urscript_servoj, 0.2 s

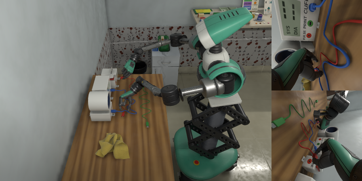R joints 73 57 -68 90 99 -40 -84, 639 -205 89, 64 0 -77, 1 100 0, 4, tips 15 33 124, 15 61 125, 7 45 63, -10 43 56, -22 42 51. L joints 89 9 -104 72 32 -85 54, 625 71 14, 9 64 -76, -99 13 0, 21, tips 15 -21 125, 15 -70 126, 6 -44 74, -10 -40 66, -21 -39 59. Torso joints 204. Base. Camera 492 1190 1074, 3 -78 -62, -100 -2 -4
servoj([1.2673, 0.9880, -1.1872, 1.5652, 1.7240, -0.7006, -1.4717]) # right
rq_move(243) # right
set_thumb([0.015, 0.033, 0.124]) # right
set_index([0.015, 0.061, 0.125]) # right
set_middle([0.007, 0.045, 0.063]) # right
set_ring([-0.010, 0.043, 0.056]) # right
set_little([-0.022, 0.042, 0.051]) # right
servoj([1.5532, 0.1642, -1.8075, 1.2550, 0.5565, -1.4872, 0.9454]) # left
rq_move(198) # left
set_thumb([0.015, -0.021, 0.125]) # left
set_index([0.015, -0.070, 0.126]) # left
set_middle([0.006, -0.044, 0.074]) # left
set_ring([-0.010, -0.040, 0.066]) # left
set_little([-0.021, -0.039, 0.059]) # left
set_torso([0.204])
set_base([0.000, 0.000, 0.0000])

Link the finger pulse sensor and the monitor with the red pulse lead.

rq_move(255) # right
set_thumb([0.016, 0.041, 0.122]) # right
set_index([0.017, 0.054, 0.123]) # right
set_middle([0.007, 0.044, 0.063]) # right
set_ring([-0.011, 0.043, 0.056]) # right
set_little([-0.021, 0.041, 0.052]) # right
servoj([1.5522, 0.1637, -1.8067, 1.2532, 0.5566, -1.4863, 0.9452]) # left
rq_move(204) # left
set_thumb([0.015, -0.024, 0.124]) # left
set_index([0.015, -0.069, 0.126]) # left
set_ring([-0.010, -0.040, 0.065]) # left
set_base([0.000, 0.000, -0.0001])
